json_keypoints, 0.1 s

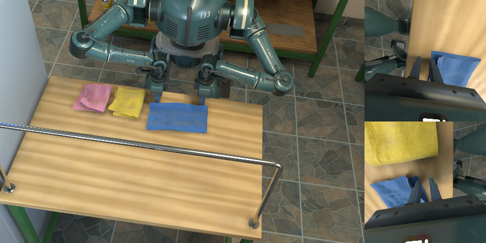R 297 -94 821, 8 1 -100, -100 1 -8, 21. L 278 98 823, 7 0 -100, 100 -1 7, 21. Base. Camera 1479 34 2210, -61 -1 -79, -10 99 7
{"right": {"points": [287.7, -95.1, 941.1, 317.5, -94.6, 823.0, 276.3, -94.3, 819.9]}, "left": {"points": [269.4, 97.8, 942.3, 298.2, 97.4, 824.1, 257.3, 97.8, 821.2]}, "base": [0.0, 0.0, 0.000]}

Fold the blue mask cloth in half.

{"right": {"points": [282.7, -95.2, 941.1, 312.5, -94.6, 823.0, 271.3, -94.3, 819.9]}, "left": {"points": [264.5, 97.7, 942.3, 293.2, 97.4, 824.0, 252.3, 97.8, 821.2]}, "base": [-0.1, -0.1, 0.000]}
